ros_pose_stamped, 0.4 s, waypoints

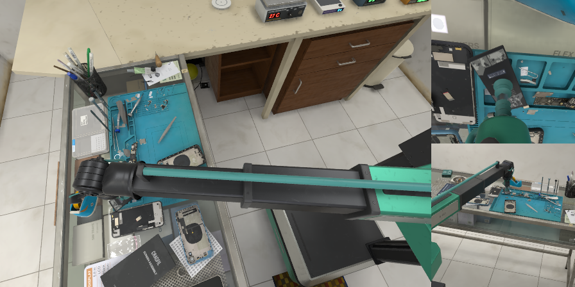R 889 -284 11, 1 0 -100, 31 -95 0, 0. Camera 669 -93 650, -12 -41 -90, -97 26 1
pose: {position: {x: 0.8895, y: -0.2836, z: 0.0109}, orientation: {x: 0.987, y: 0.159, z: 0.005, w: 0.001}}
gripper: {position: 0.0000}

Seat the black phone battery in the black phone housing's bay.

pose: {position: {x: 0.8894, y: -0.2838, z: 0.0169}, orientation: {x: 0.987, y: 0.159, z: 0.003, w: 0.001}}
